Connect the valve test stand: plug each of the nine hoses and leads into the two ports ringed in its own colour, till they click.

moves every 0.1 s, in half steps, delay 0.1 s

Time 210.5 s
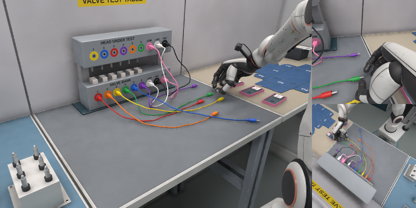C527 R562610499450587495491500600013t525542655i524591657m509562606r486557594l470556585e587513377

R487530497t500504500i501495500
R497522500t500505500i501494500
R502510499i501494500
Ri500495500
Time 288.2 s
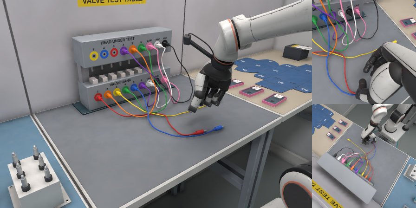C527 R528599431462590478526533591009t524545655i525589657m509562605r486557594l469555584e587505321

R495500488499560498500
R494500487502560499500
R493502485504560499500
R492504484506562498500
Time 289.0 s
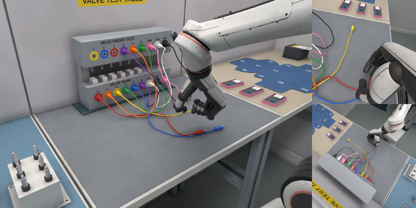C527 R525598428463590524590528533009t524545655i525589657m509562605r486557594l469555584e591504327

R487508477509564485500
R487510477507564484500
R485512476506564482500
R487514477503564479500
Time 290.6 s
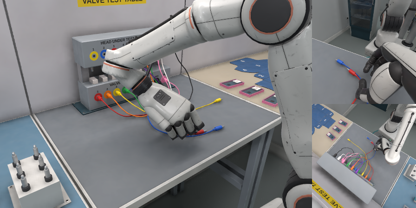C527 R523606418536586535569500428009t524545655i525589657m509562605r486557594l469555584e550512360

R533512515498530501500
R538514515498534501500
R540516514500534500500
R536520512500530500500t500502500i500497500
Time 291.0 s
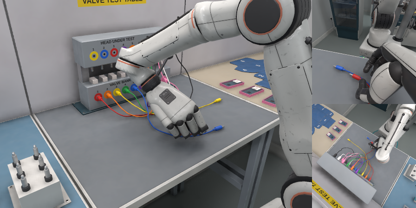C527 R531609420543587525550500413009t524545655i525589657m509562605r486557594l469555584e550513365

R524526507501520502500t500505500i500495500
R513530503i500495500
R504522499t500504500i501495500
R502512499500500500500t500503500i501495500
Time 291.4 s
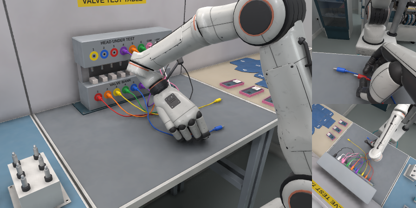C527 R535615422546587519539500408003t524549655i525584657m509562605r486557594l469555584e551515370

R502506499t500497500i501494500
hold
Rt499502499i500497498r500500499
Rt500510497i501492496m500500496r499500496l501501497
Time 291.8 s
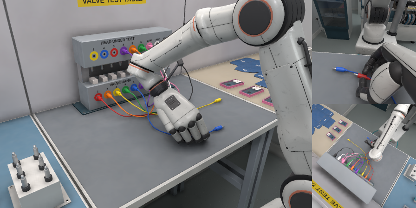C527 R535616421546586519538500408002t525548654i526580657m509562605r486557594l469555584e550515370

R500502503t501515494i502488493m500499495l501501496
R500498500t501513495m500500495r500500496
R500492500t501510496i502489495m500500495r500500496l501501496
R502484499t500509496i502490495m500500496r500500496
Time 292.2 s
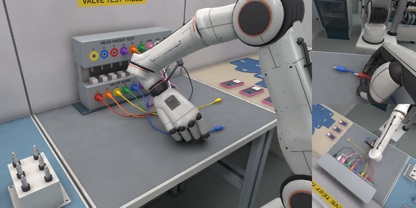C527 R535616421546587519539500408000t525552654i526580656m509562600r486557589l470556580e550515371

R502476499t500506498i501493497m500500496r500501496l501501497
R503466500t500503499i501495498m500500496r500501496l500501497
R499456498500496500500m500500496r500501496l500501497
R480440498497478500500t500504499i501494497m500500496r500501496l500501497
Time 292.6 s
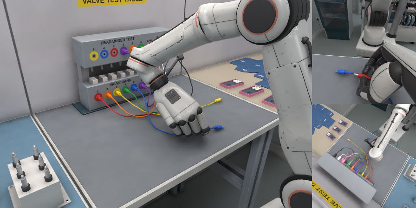C527 R535610422546587520539500408000t525551654i526580657m509562594r486558584l470558576e552514369

R457426499496458498500t500505498i501493496m500501497l500501497
R437422503493444495500t500506498i501492496m500501497r499502498
R422422510494434492500t501507497m500502498r499502498
R415426516494430492500t501508497i502491495
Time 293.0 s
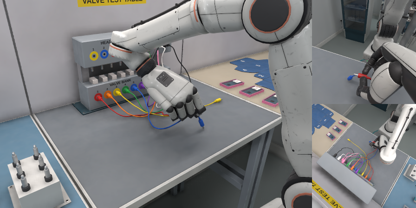C527 R523594423537588530568496427000t525551654i526580657m509563590r486560581l469559573e551512363

R417430522494428492500t501509497i502490495r500502499
R419434533495428491500
R419436541497428490500
R421440549495428488500t501509496
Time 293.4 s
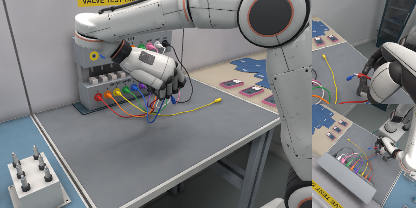C527 R504579429522588542595489472000t525552654i526580657m509564589r486561580l469559572e547512357

R422442556497428487500
R421446568500428487500
R420448579501428489500
R422460591502432490500
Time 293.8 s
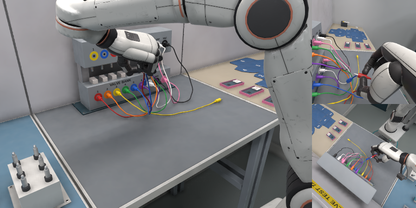C527 R486567443507588546595479525000t525552654i526580657m509564589r486561580l469559572e545512355

R426472595505440491500
R441486582506456495500
R458498563504474499500
R477500538504486502500
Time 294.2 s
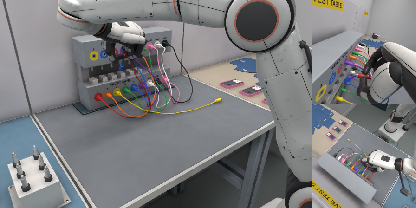C527 R471563461496588547577473557000t525552654i526580657m509564589r486561580l469559572e542514358

R490502519
R496498508
R498500504t501508497i502491495
Rt500505498i501494497
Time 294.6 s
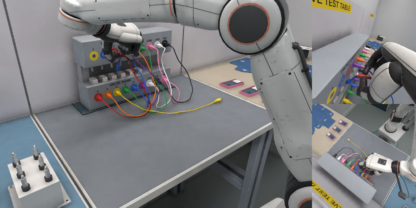C527 R468563466494587548575472560000t525552654i526580657m509564589r486561580l469559572e541516360

R503498500501500502500t500504498i501495497
Rm500500501
Rl500500501
Rr500499500
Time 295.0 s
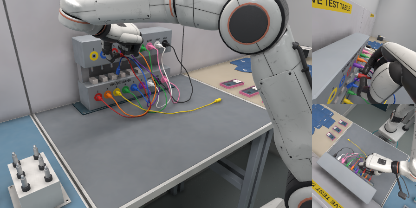C527 R468563466494587549575472560000t524551654i526580657m509564590r486561580l469559572e541516360

hold
hold
hold
R504496499
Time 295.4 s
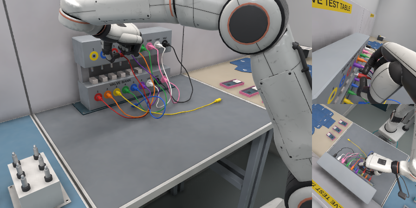C527 R468563466494587549575472560000t524551654i526580657m509564590r486561580l468559573e541516360

hold
hold
hold
hold
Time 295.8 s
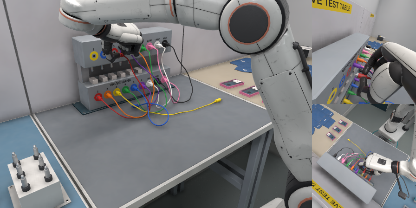C527 R468563466493587549575472560000t524551654i526580657m509564590r486561580l468559573e541515360

hold
hold
hold
hold
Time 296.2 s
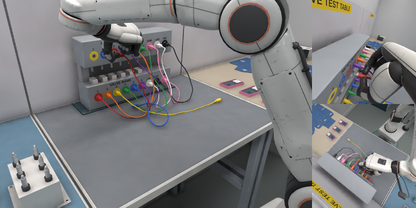C527 R468563466494587549575472560000t524551654i526580657m509564590r486561580l468559573e541516360

R501498502501506502500
R500500503503514503500
R497500505503514503500
R495500507503512503500t501505498i501494497l501500500
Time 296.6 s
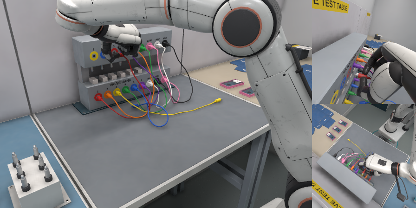C527 R468563467495586550579473554000t524551654i526580657m509564590r486561580l468559573e538517362

R495498509501508502500t501506498i501493497r499501500
R495500509501504502500t501504498i501496498
R499498508
R498498507
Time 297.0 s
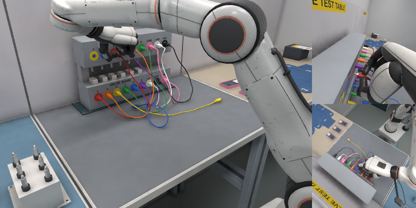C527 R466564469497586551583473550000t524551654i526579657m509564590r485561580l469559573e534521364

R497496505500500500500i500496498
R497496505
hold
hold
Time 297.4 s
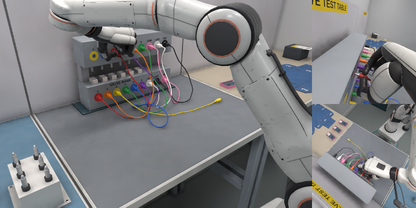C527 R465564470497586551583473550000t524551654i526579657m509564590r485561580l469559573e532522365

R503498500
hold
R504498499t501505498
R508498494t501506498i501495498
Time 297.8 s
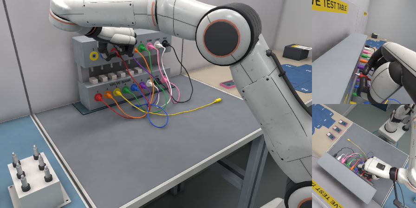C527 R465564470497586551583473550000t524551654i526579657m509564590r485561580l469559573e532522366

R511498488t501505498m500500499r500500499
R511498485t500505498i501496498
R510498487m500499500
R508496491
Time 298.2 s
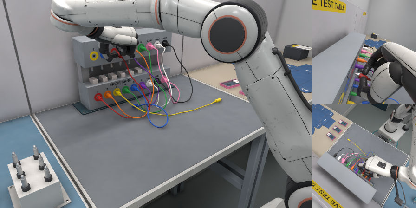C527 R466564468497586551583473550000t524551654i526579657m509564589r485561580l469559573e534521364

R506498495r500500501
hold
hold
hold
R503496503493498495500
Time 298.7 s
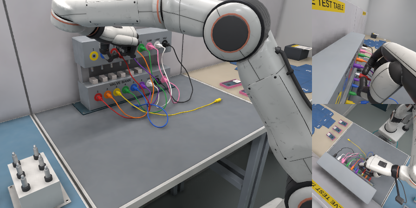C527 R467564467497586551583473550000t524551654i526579657m509563590r486561581l469559573e535520363

R501496507488496492500
R499496508486496493500
R498496507488496495500
R498496507492496496500
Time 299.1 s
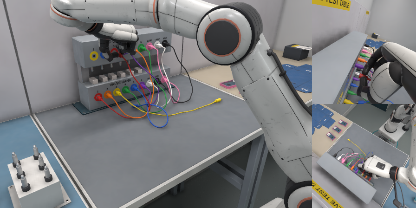C527 R466563468500590544580473554000t524552654i526579657m509563590r486561581l469559573e533522366

R499496508497498497500
R498496507499500498500
R497498505
R498498507
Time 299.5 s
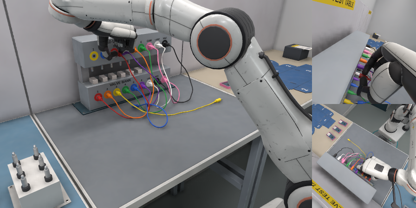C527 R465563469502591541579474556000t524552654i526579657m509563590r486561581l469559573e530525368

R498498507
hold
hold
Rr500500499
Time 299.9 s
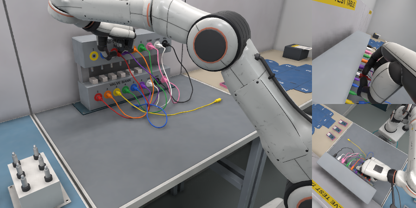C527 R465563471502591541579474556000t524552654i526579657m509563590r486561581l469559573e529526369

Rt502506497i501494497m500501500
Rt502508496i501492496
R501496502t503513494i502487494m500500501r500500501l501500501
R500496503t504519490i504482489
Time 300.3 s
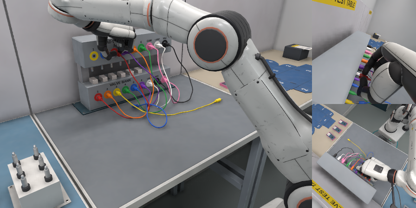C527 R465563471502591541579474556000t524552654i526579657m509564590r486561580l469559573e529526369

R498496504t504520489i504481488r500500499l501500500
R499496506t504521489m500500499l500500499
R498496507
R499496506i504481488
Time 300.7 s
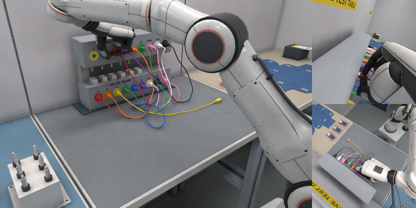C527 R464563471502591541578474556000t524552655i526579657m509563590r486561580l469559573e528527369

hold
hold
hold
hold
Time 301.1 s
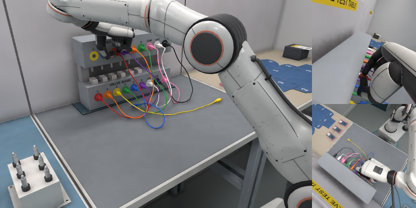C527 R463563471502591541578474556000t523552655i526578657m510563589r486561580l469559573e528528370

hold
hold
hold
hold
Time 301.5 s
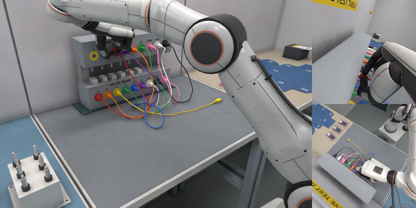C527 R463563472502591541578474556000t523552655i526578657m510563589r486561580l469559573e528528370

hold
hold
hold
hold
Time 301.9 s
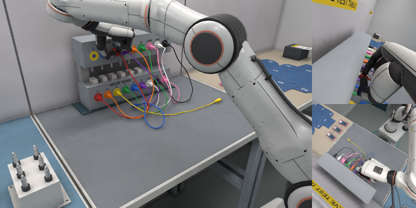C527 R463563472502591541578474556000t523552655i526578657m510563589r486561580l469559573e528528370

hold
hold
hold
hold
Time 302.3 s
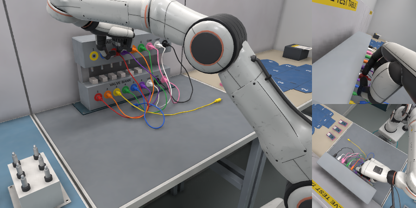C527 R463563472502591541578474556000t523552655i526578657m510563589r486561580l469559573e528528370

R503498500t502511495i502490495
Rt500501500i500499500
R504498499t500499500i500501500
Rt500498500i500502500
R505498496501498502500t500497499i500502499
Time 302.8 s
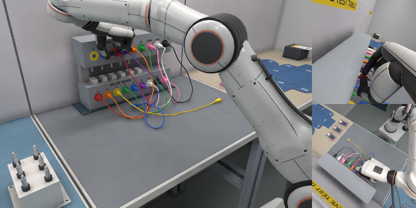C527 R464563472502591541578474556000t523551655i526580657m510563589r486561580l469559573e528527370

R506500492505498503500t500497500i499503500
R514500483512494508500i499503500m500500501r500500501l500500501
R519502476519490513500t501504500i500497500m499498516r500496514l501496512
R524502475521490516500t501507500i501494500
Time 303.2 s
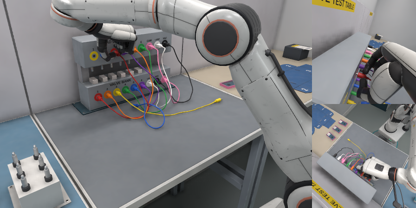C527 R465563470496588547578473557004t523548655i525583657m509563591r486560581l468559573e532522366

R521504478520492515500
R511502485510496510500t501504500i501494499m500501503
R503498495t500504500
R501496502500500500500i500499500
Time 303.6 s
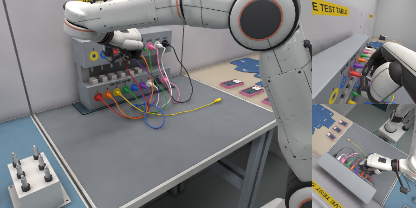C527 R467564467486581556577473558000t524555655i527576657m509561605r486557594l469555584e544513358

R498494504t500504500
R495496507t501505499
R495498509t501502499i500499499
R492498512t502505497i501493497m500500499r500501499l501501499
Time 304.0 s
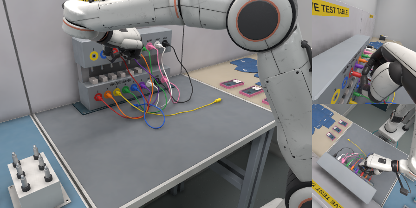C527 R466563467487581556577473557000t523558656i526578658m509562605r486557594l469555584e543514359

R489498515i501493497m500500497r500501497l501501498
R490496513t502506497i502492497m500500496r500501496l501501497
R495494509i502492496m500500496r500500496l500501497
Rt502507496i502491496m500500497
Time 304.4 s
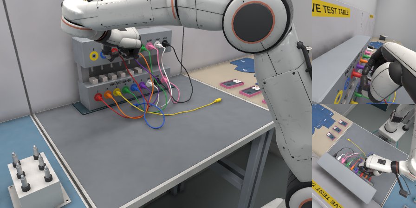C527 R466563468487581556577473557000t524557655i526577657m509562602r486558590l470556582e542515360

hold
R494496508t502508495i502490495m500500498r500501498l501500499
hold
Rt502510495i502489494m500500498l500500498
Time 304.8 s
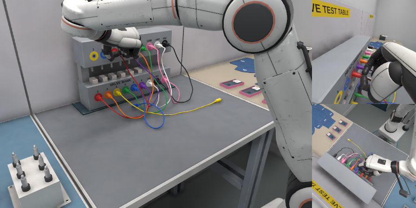C527 R466563468487581556578473557000t524557655i527577657m509562599r486558588l470557580e542515360

hold
hold
Rt502512494i502487493m500500499r500500499
hold
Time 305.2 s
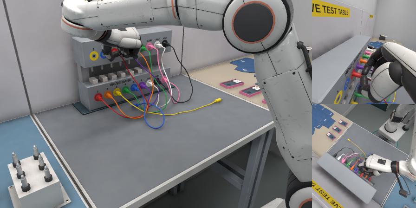C527 R466563468487581556578473557000t524557655i527577657m509562597r486558587l469557578e542515360

Rt502513493m500500498r499501498l501501499
Ri502486492
hold
Rt503514492i503485491r500500499l500500499
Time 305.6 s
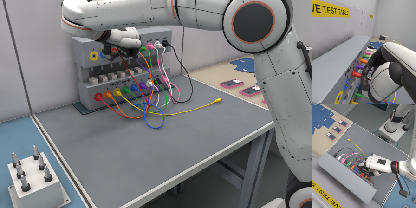C527 R465563468487581556578473557000t523557655i526577657m509562596r486559585l470558577e542515360

hold
Rt503515492i503484491m500501499r500500498
Rt503516491i503483490m500501498l501500499
hold
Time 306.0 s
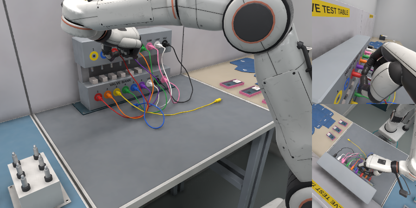C527 R466563468487582556578473557000t525557655i530577657m509563595r486559584l469558576e542515360

Rt502518490i499483491r500501499
Rm500500499l500500499
Rr500501499
Rt507517491i503486491m500500499
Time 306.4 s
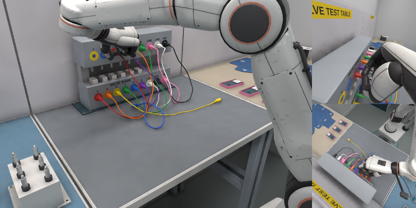C527 R464562469486581557577473558000t520559654i527572655m509563593r486560583l469558575e541515360

Ri503485491l501501499
Rm500500499r500501499
Rt507518490i503484490
Rt507519490m500500499r500500499
Rt507519489i503483489l500500499
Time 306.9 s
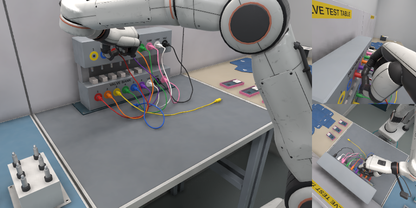C527 R464562469486581557577473558000t521559654i528572655m509563592r486560582l469559574e541515360

Ri503484489
R510504497t506512493i502491493m500500503r500499502l501499502
R516504492t504497499i499505499m499501506r499500505l501498505
R517502489t503487501i497515502m499500509r500498505l501498509
R512498490t503486502i497515503m500500509r500496506l500498507
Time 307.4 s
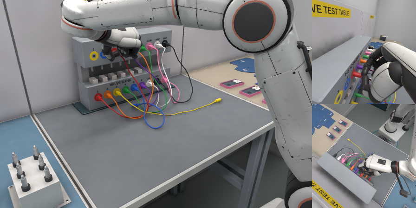C527 R466563468486581557577473558000t522557653i528575654m509563596r486559585l470557577e542515359

R510490490i498510502m500500504r500497505l500499506
R513480487m500500503r500499504l500500502
R519468479t500499500r500500503l501500501
R525460471m500499502r500501502
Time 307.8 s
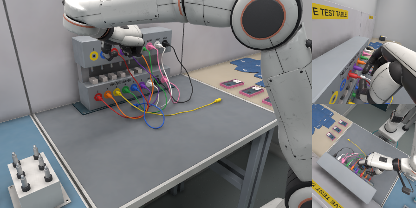C527 R468560466486581557577473558010t525545655i525588657m509563603r486556591l469556584e545513358

R534452459m500499502r500501502
R542456450498500501500
R555498450491502508500
R565552457483504517500
